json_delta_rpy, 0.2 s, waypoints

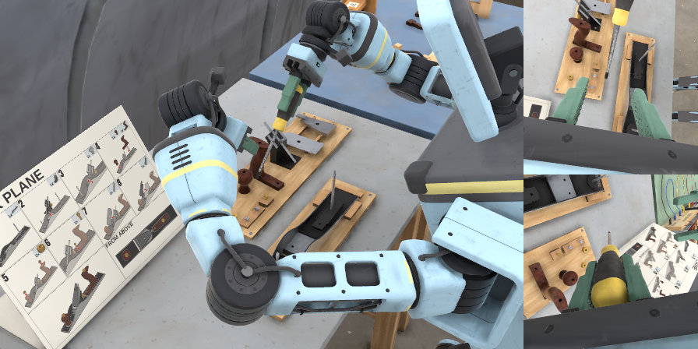R 524 -15 263, 2 73 -68, 4 68 73, 29. L 527 161 282, -2 -66 -75, -100 2 1, 55. Base. Camera -51 990 1025, 42 -65 -63, -84 -54 0

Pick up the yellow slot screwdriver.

{"right": {"position": {"x": -0.2, "y": 0.1, "z": 0.2}, "rotation": {"roll": 0.1, "pitch": 0.0, "yaw": 0.0}, "grip": 0.00}, "left": {"position": {"x": 0.3, "y": -0.4, "z": -0.1}, "rotation": {"roll": 0.2, "pitch": 0.1, "yaw": 0.0}}, "base": {"forward": 0.0, "left": -0.1, "turn_left": 0.0}}
